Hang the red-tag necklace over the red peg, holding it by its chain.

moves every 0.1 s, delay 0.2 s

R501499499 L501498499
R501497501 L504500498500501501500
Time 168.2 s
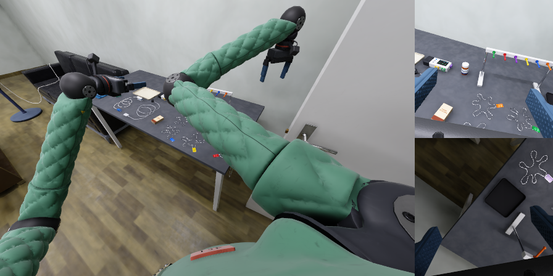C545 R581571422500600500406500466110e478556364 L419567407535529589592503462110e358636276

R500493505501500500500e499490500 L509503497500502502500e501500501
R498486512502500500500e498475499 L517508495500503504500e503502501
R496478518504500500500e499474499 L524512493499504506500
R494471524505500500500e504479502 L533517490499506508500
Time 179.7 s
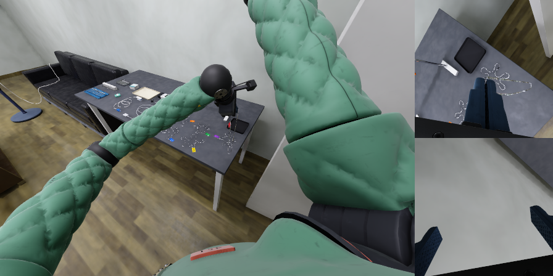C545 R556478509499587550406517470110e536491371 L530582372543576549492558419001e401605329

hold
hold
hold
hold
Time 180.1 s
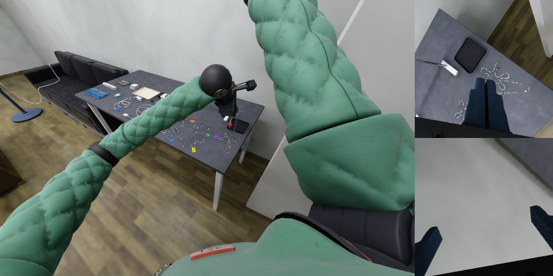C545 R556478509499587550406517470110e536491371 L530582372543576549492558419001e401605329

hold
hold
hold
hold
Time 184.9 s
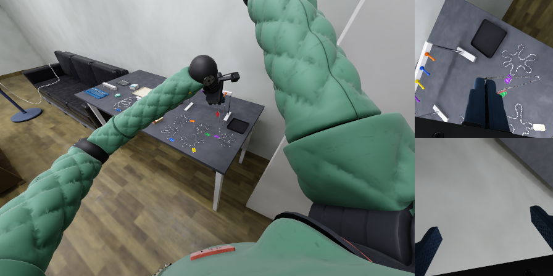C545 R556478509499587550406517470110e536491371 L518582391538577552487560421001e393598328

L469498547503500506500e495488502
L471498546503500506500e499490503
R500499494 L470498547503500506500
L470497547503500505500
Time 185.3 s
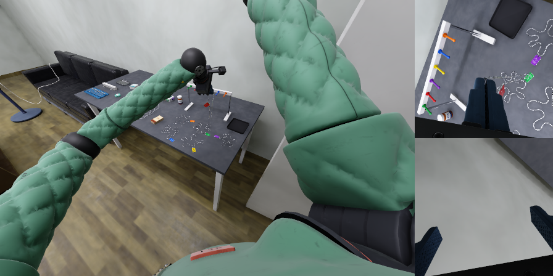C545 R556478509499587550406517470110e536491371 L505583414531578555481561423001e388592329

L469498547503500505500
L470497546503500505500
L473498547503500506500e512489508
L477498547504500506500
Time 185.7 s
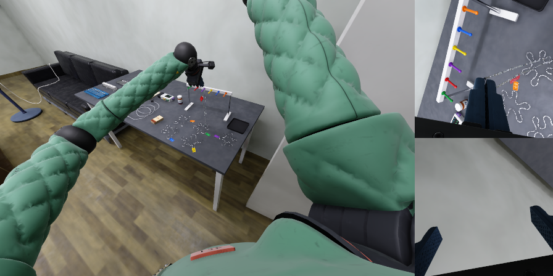C545 R556478509499587550406517470110e535491371 L492582434525578557476562426001e387585330

L480501544503500505500
L482504542503499505500
L485509538503499505500
L489514533503500505500
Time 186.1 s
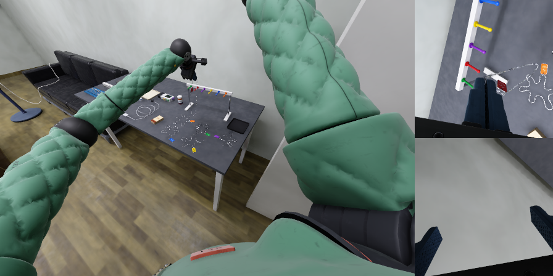C545 R556478509499587550406517470110e535491371 L482583454519578560470563428001e390579333

L491519529503500504500
L495521523503500503500e524509507
L499523518502500503500
L500522513502500503500
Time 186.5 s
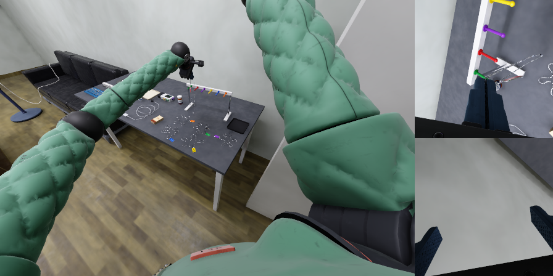C545 R556478509499587550406517470110e535491371 L477589470513577563467563430001e396576336

L501522508
L501522504501500502500
L500519501
R499499495 L500515499501500501500
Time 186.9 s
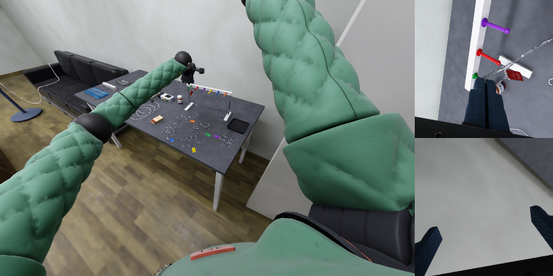C545 R556478509499587550406517470110e534491371 L477600476510576564464563431001e401580337

L499511498
L500507498
hold
hold
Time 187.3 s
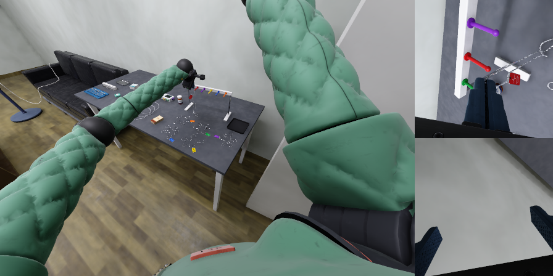C545 R556478509499587550406517470110e535491371 L477607477509576565463563432001e402583336

hold
hold
hold
hold
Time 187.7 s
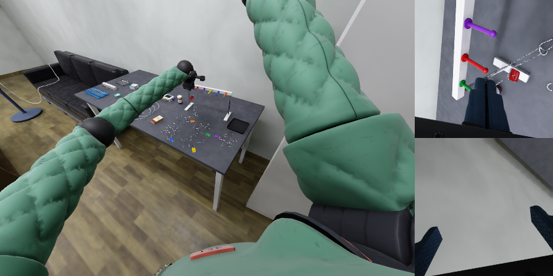C545 R556478509499587550406517470110e535491371 L477608477509575565463563432001e402583336

hold
hold
hold
hold
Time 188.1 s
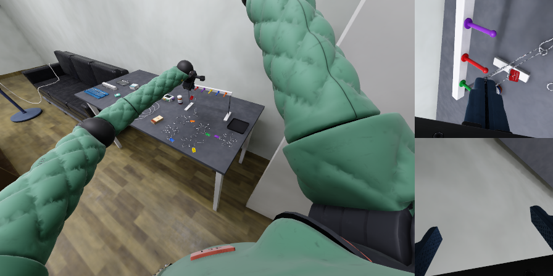C545 R556478509499587550406517470110e535491371 L477608477509575565463563432001e402583336

hold
hold
hold
hold
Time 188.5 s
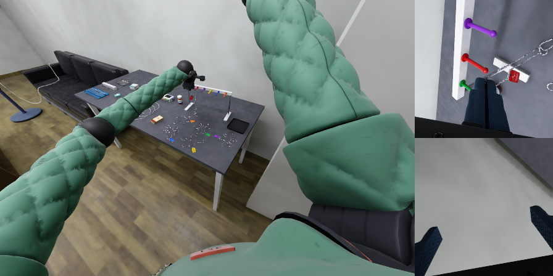C545 R556478509499587550406517470110e535491371 L477608477509575565463563432001e402583336

hold
hold
hold
hold
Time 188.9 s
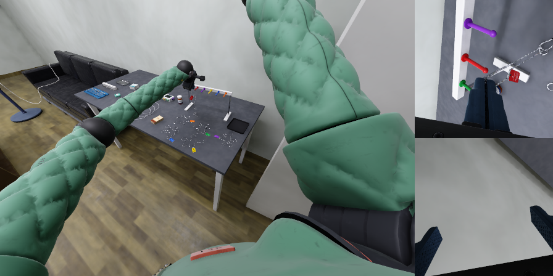C545 R556478509499587550406517470110e535491371 L477608477509575565463563432001e402583336

hold
hold
hold
hold
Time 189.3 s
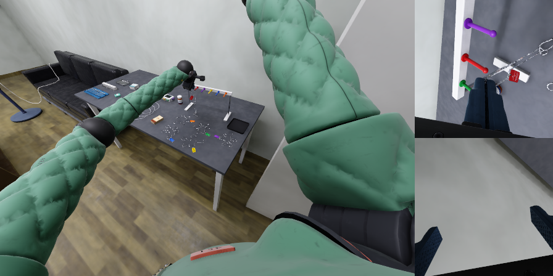C545 R556478509499587550406517470110e535491371 L477608477509575565463563432001e402583336

hold
L500498500
L501498502
L502499505
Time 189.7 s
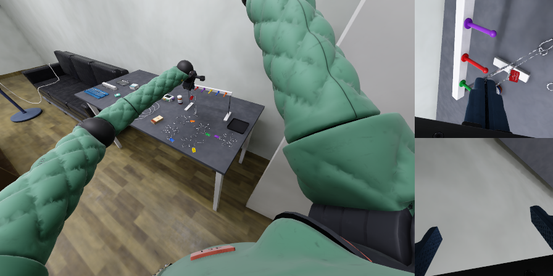C545 R556478509499587550406517470110e535491371 L477608477509575565463563432001e402583336

L503499507
L505499509
L506500510
L505500511
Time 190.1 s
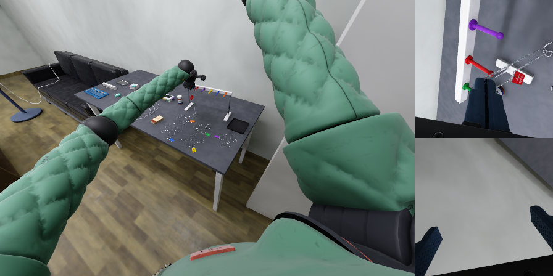C545 R556478509499587550406517470110e535491371 L478608480509576565463563432001e405582337

L505500511
L505500510
L504500508
L503499505
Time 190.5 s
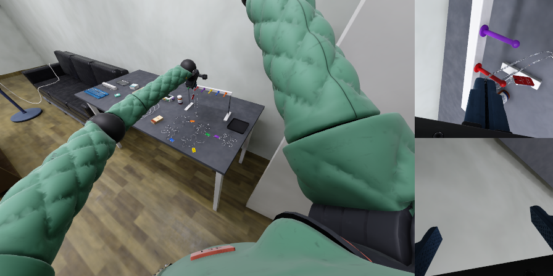C545 R556478509499587550406517470110e535491371 L480610486509576565463563432001e411581339

L501498503
hold
hold
hold
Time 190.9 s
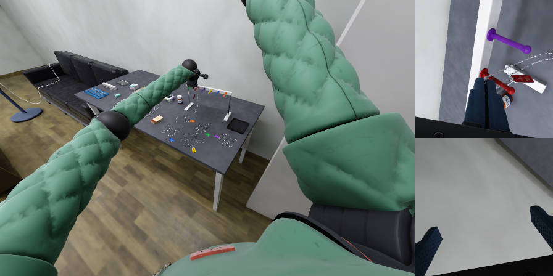C545 R556478509499587550406517470110e534491371 L482610488509576565463563432001e416579340

hold
hold
hold
L500498498500500500512
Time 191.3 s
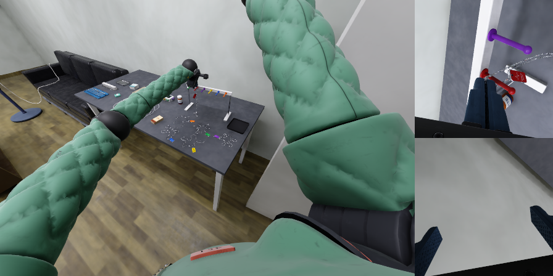C545 R556478509499587550406517470110e535491371 L482610488509575565463563432001e416579341

hold
hold
hold
hold
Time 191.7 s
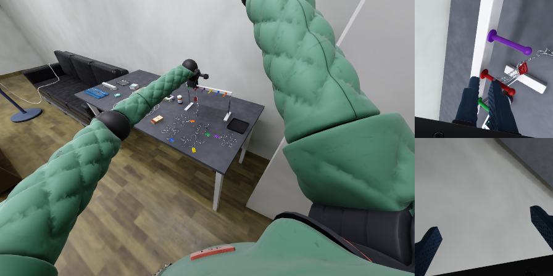C545 R556478509499587550406517470110e535491371 L482610488509576565463563432013e416579341

L499496497
L498493496
L498488492
L499483486
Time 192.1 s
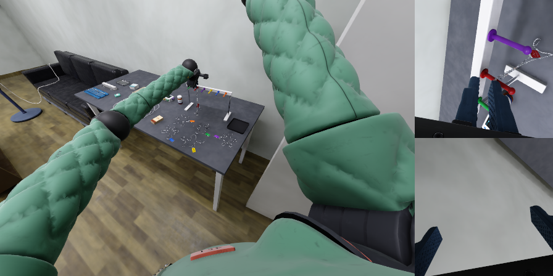C545 R556478509499587550406517470110e535491371 L482610488509576565463563432013e416579341

L499477478e492501498
L499474471e487502497
L500473466e484503495
L500471463
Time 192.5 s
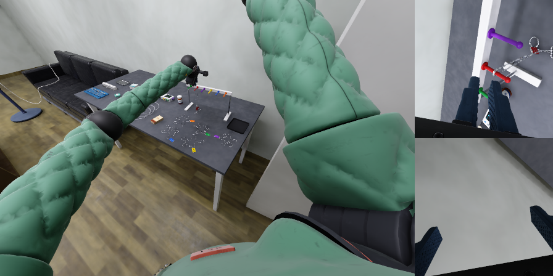C545 R556478509499587550406517470110e535491370 L481604483509575565463563432013e410578339

L500473465
L501477470
L501483478
R500500495 L500489485
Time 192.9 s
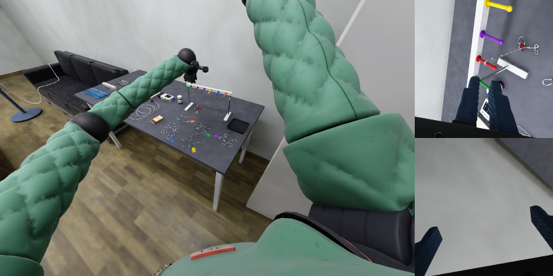C545 R556478509499587550406517470110e535491371 L481593469509575565463563432013e399578336

L500494491
hold
hold
hold
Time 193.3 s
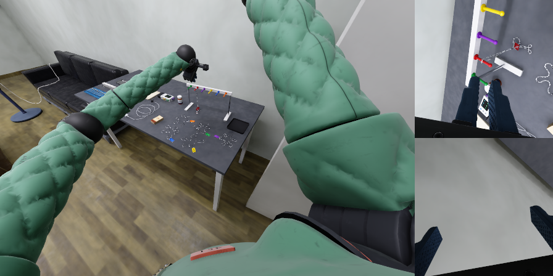C545 R556478509499587550406517470110e535491371 L482588463509575565463563432013e395577335

hold
hold
hold
hold
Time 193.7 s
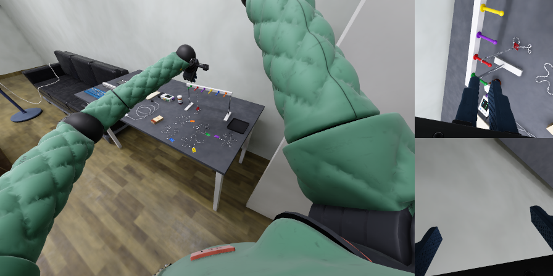C545 R556478509499587550406517470110e535491371 L482588463509576565463563432013e395577335

hold
hold
hold
hold
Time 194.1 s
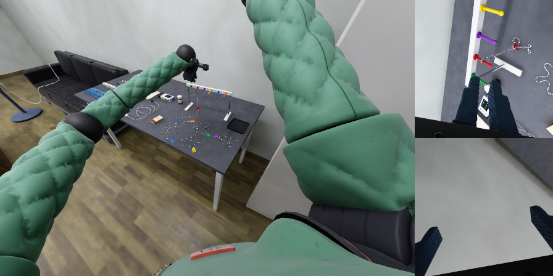C545 R556478509499587550406517470110e535491371 L482588463509576565463563432013e395577335

hold
hold
hold
